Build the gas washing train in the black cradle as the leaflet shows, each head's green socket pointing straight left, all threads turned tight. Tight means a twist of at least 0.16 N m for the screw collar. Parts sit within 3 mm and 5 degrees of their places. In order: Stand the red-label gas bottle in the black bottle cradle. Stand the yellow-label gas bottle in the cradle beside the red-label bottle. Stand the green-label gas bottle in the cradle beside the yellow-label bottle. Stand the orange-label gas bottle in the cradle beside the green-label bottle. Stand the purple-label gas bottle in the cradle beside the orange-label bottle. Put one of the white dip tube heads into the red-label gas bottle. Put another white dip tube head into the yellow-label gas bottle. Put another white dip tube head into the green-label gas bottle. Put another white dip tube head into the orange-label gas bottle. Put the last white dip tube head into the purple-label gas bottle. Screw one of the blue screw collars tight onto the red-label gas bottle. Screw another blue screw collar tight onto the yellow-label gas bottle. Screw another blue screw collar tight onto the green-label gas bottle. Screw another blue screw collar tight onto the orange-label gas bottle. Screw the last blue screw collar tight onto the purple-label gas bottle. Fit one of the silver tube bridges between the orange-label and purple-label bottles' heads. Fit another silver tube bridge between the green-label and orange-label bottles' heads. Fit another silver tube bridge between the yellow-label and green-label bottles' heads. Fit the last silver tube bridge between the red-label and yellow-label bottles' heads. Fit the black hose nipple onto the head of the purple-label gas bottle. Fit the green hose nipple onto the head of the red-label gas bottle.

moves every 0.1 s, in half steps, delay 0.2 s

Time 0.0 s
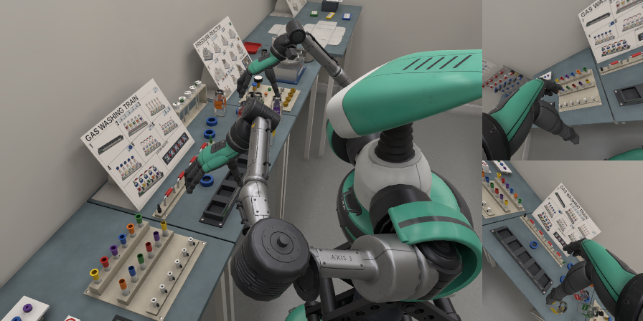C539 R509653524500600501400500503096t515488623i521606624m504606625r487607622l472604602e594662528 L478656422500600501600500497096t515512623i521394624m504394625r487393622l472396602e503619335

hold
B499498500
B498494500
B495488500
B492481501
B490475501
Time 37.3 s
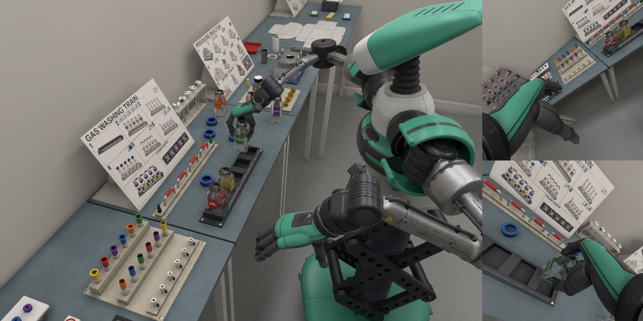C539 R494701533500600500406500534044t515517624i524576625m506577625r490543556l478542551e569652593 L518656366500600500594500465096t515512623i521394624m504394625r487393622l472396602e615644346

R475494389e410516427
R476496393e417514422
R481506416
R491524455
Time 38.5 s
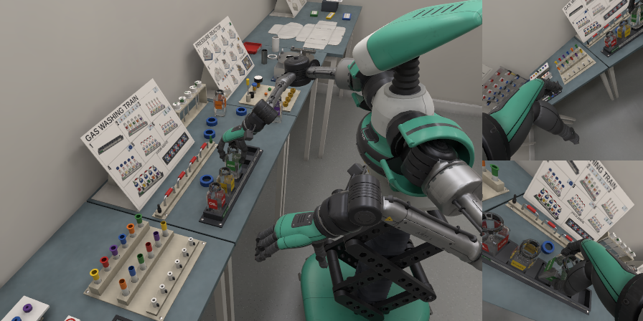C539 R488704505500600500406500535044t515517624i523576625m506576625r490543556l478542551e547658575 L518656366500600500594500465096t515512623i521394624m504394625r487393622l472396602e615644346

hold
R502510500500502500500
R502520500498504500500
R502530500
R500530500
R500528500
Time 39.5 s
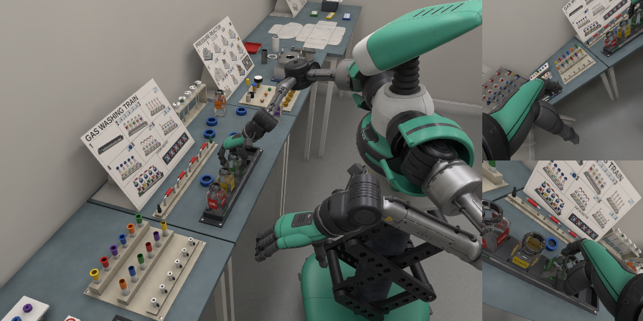C539 R488713505500600499407500537044t515517624i523576625m506576625r490543556l478542551e548661574 L518656366500600500594500465096t515512623i521394624m504394625r487393622l472396602e615644346

Rt500499500i500502500m500502500
Rt500499500i500503500m500503500
Rt500494500i500506500m500506500r500499501l500499501
Rt500494500i500506500m500506500r500497503l500500503
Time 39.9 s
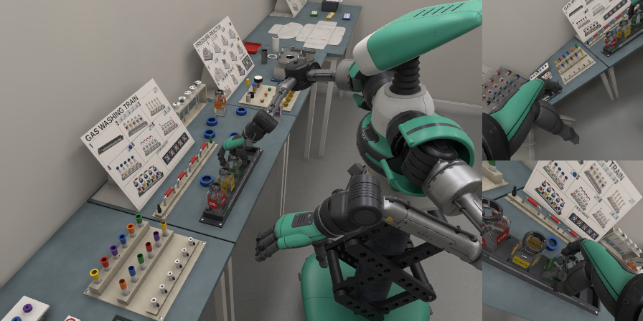C539 R488713505500600499407500537049t515514624i524578625m506578625r490543556l478542551e548662574 L518656366500600500594500465096t515512623i521394624m504394625r487393622l472396602e615644346

Rt500496500i500503500m500503500r500498506l500499504
Rt500499500i500501500r500499504l501497504
Rr500500503l501498505
Rt500501500r500500502
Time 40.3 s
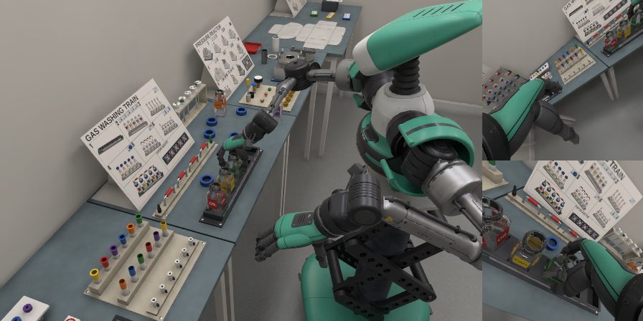C539 R488713505500600499407500537060t515509624i524584625m506584625r490540560l478541554e548662574 L518656366500600500594500465096t515512623i521394624m504394625r487393622l472396602e615644346

Rr500500502
Rr500500502l500500502
Rr500500502
Rr500500502
R500484502t500497500i500503500m500503500r500500502
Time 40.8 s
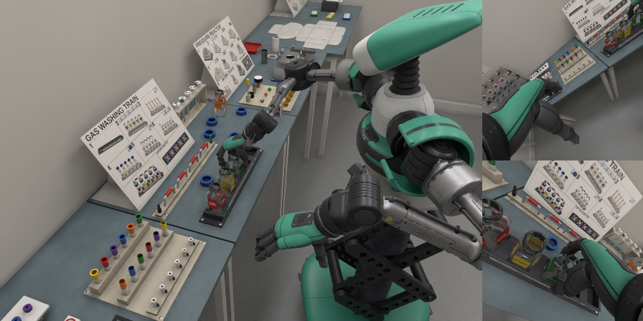C539 R488713505500600499407500537059t515510624i524584625m506584625r490540564l478539559e548661574 L518656366500600500594500465096t515512623i521394624m504394625r487393622l472396602e615644346

R501456504e499476506
R497428521500498500500
R493412545500496500500
R490422577500496500500
R488446600500496500500
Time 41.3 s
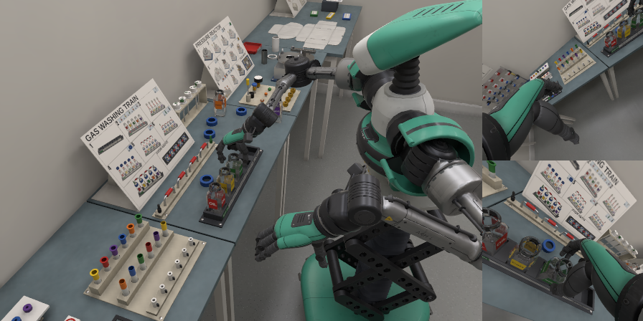C539 R487703508500600499407500536064t515507624i524586625m506586625r490540566l478539560e550656578 L518656366500600500594500465096t515512623i521394624m504394625r487393622l472396602e615643346

R486474617500496500500
R483490622500494500500
R483496624e572480550
R485498623502496500500e568476543
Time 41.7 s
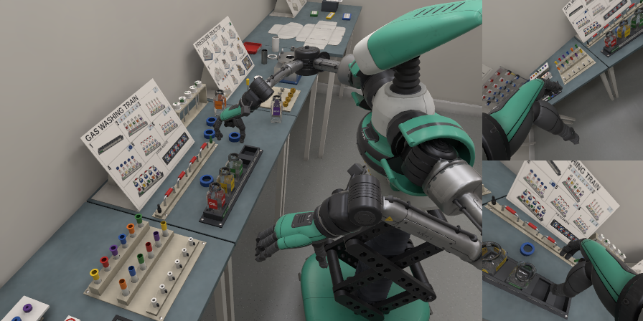C539 R484694528499600499406500533064t515507624i524587625m506587625r490540566l478539560e562652589 L518656366500600500594500465096t515512623i521394624m504394625r487393622l472396602e615643346

R485496623502496500500
R485496623500496500500
R483496624500496500500
R485498623500496500500
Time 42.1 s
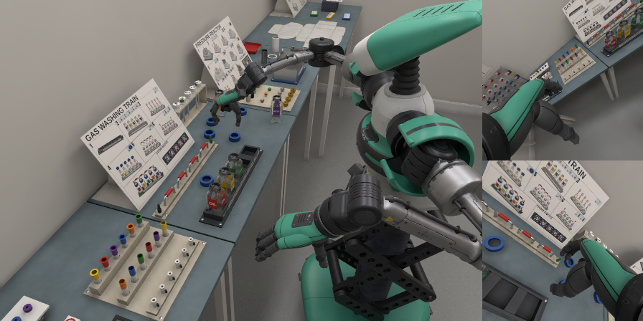C539 R481693553500600500405500530064t515507624i524587625m506587625r490540566l478539560e575648597 L518656366500600500594500465096t515512623i521394624m504394625r487393622l472396602e615644346

R485496621500496500500
R485498621500496500500
R485498621500496500500
R483498622500496502500
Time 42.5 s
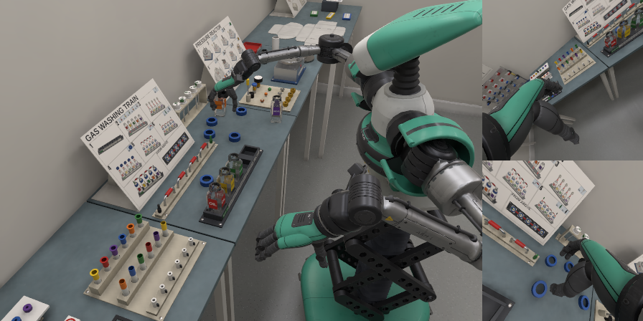C539 R478693577501600499404501527064t515507624i524587625m506587625r490540566l478539560e582647599 L518656366500600500594500465096t515512623i521394624m504394625r487393622l472396602e615644346

R485496621502496501500
R485498621502494501500
R484496619
R484498619500496500500e464498488
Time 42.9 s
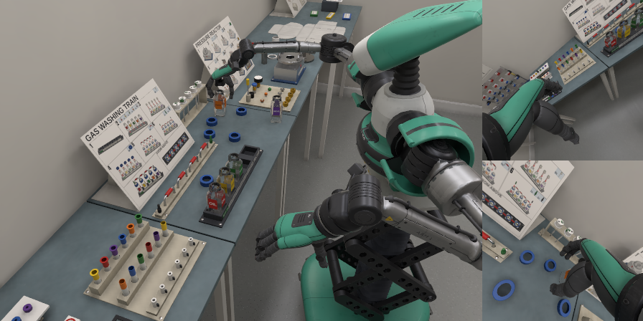C539 R474692602501600500403501524064t515507624i524587625m506587625r490540566l478539560e582647599 L518656366500600500594500465096t515512623i521394624m504394625r487393622l472396602e615644346

R487508596502496500500
R492524560
R497534523
hold
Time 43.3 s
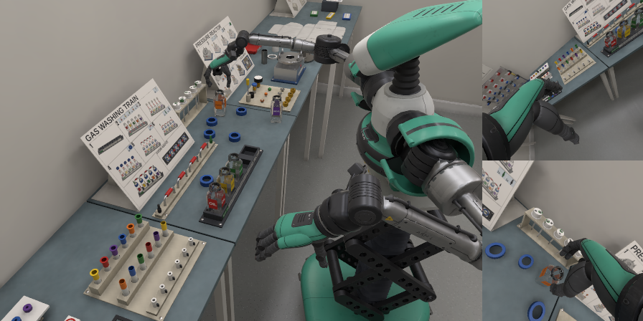C539 R471693623501600500402501521064t515507624i524587625m506587625r490540566l478539560e575647597 L518656366500600500594500465096t515512623i521394624m504394625r487393622l472396602e615644346

hold
hold
hold
hold
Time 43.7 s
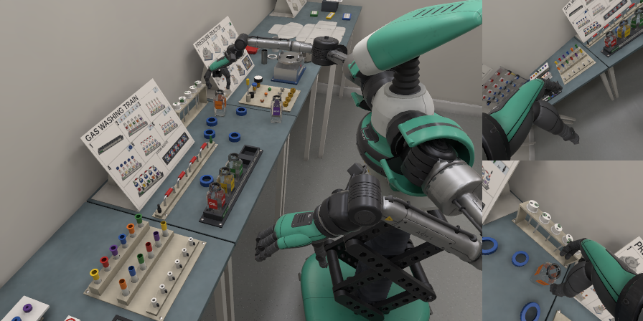C539 R471697625501600501402500521064t515507624i524587625m506587625r490540566l478539560e575648597 L518656366500600500594500465096t515512623i521394624m504394625r487393622l472396602e615644346

R502520500t500505500i500495500m500495500
R502542500499500502500t501508500i500496500m500497500l501500499
R502564500t500502500i500498500m500498500l501500500
R502570500t500504500i500497500m500498500
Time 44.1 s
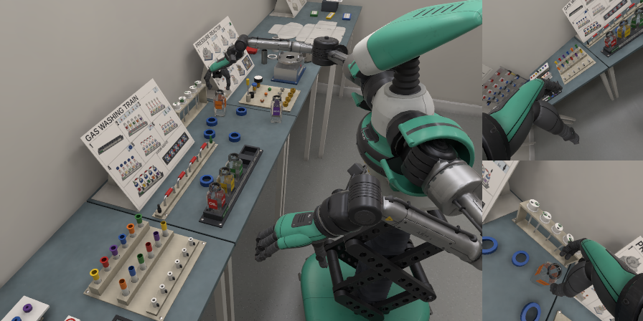C539 R471701624500600500402500521058t515511624i524583625m506583625r490540566l479539560e575649597 L518656366500600500594500465096t515512623i521394624m504394625r487393622l472396602e615644346

R501562498t500499500i500499500
R500546498
R500524500t500499500
hold
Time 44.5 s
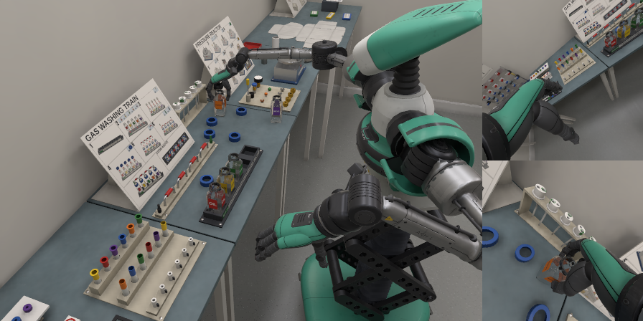C539 R471713624500600500402500521054t515512624i524582625m506582625r490540566l479539560e575653596 L518656366500600500594500465096t515512623i521394624m504394625r487393622l472396602e615644346

hold
R500498500t500503500i500497500m500498500
Rt500505500i500495500m500495500
Ri500495500
Rt500504500i500495500m500495500
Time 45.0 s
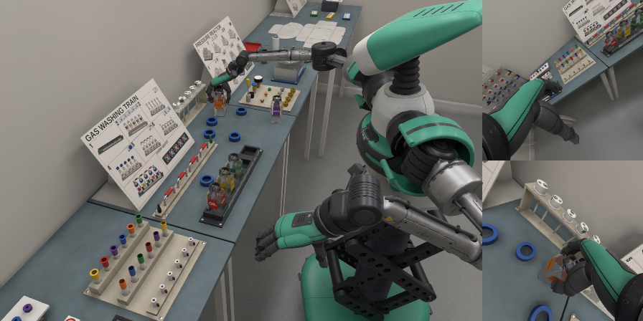C539 R471714624500600500402500521050t515514624i524579625m506580625r490540566l479539560e575653596 L518656366500600500594500465096t515512623i521394624m504394625r487393622l472396602e615644346

Rt500501500i500499500m501500500
Rt501512499i500495500m500496499r500500499l500500499
Rt501523496i499491499m500491498r500500497l500500497
Rt502530492i499486497m499487496
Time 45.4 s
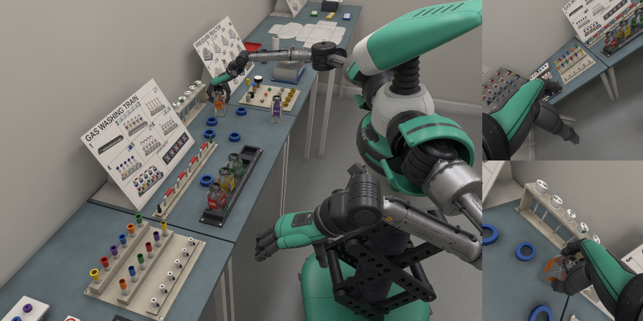C539 R471714624500600500402500521047t515515625i524577625m507578625r490540566l479539559e575653596 L518656366500600500594500465096t515512623i521394624m504394625r487393622l472396602e615644346

Rt502528493m499486496r500500497
Rt502529493i499484497m499484496r500500497l501501498
Rl501501498
Rt503529492r500500497l501501498
Rm500485496r500500497l500500498
